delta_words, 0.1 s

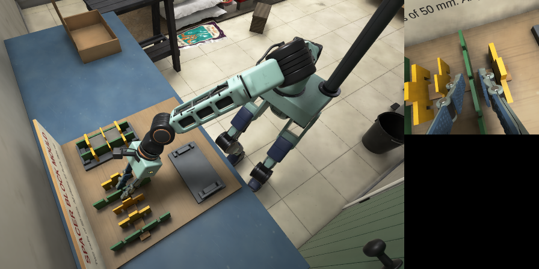R -214 739 256, -50 81 -31, -54 -1 84, 28. Camera 798, 4 84 54, 100 -5 0

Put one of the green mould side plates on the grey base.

R right 0 close 28
